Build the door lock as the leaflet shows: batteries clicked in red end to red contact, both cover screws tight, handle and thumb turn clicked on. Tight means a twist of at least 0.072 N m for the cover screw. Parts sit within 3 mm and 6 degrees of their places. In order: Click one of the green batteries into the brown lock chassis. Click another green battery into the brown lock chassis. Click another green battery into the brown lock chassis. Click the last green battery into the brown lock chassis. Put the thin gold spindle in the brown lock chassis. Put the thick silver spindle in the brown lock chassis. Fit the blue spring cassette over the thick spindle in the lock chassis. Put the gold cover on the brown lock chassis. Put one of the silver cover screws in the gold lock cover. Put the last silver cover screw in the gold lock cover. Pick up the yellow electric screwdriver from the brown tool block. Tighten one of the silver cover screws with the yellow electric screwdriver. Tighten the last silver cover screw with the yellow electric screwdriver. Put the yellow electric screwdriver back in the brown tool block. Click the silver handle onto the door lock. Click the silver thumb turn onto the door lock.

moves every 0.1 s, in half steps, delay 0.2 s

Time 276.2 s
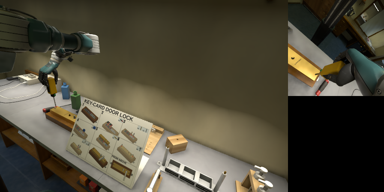C525 R358592462491600505461501408035t521520625i521571626m504570626r487568621l472565609e431523439

R518470498501490499500
R541480497501480499500
R559492495503472497500t501533489r500496499
R571496497501466496500
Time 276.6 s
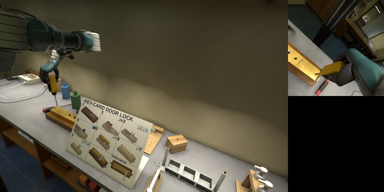C525 R361588462491600505466502406035t521520625i521571626m504570626r487568621l472565609e432521439

R572496498500464494500
R572494498500464494500
R573494497501462496500
R575494496501462496500
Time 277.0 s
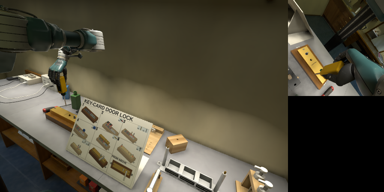C525 R376587462493600504491503400035t523520625i521571626m504569626r487567621l472565609e437518437

R573496497500464494500
R574496500500464494500
R576498497501464496500
R578498498500464497500
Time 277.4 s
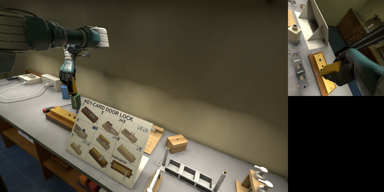C525 R393587462495600503519504402035t523520625i521571626m504569626r487567621l472565609e443515434

R576496500498464496500
R574498500500464494500e518456487
R576498497501464496500e519454485
R579498500500464497500
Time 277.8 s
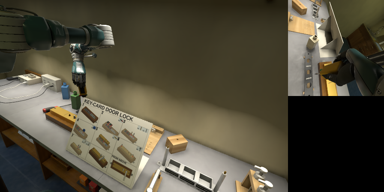C525 R411587462496600502546503411035t523520625i521571626m504569626r487567621l472565609e450511430

R578500498498464496500
R579500500498462496500
R578498498500462497500
R575498498500464497500
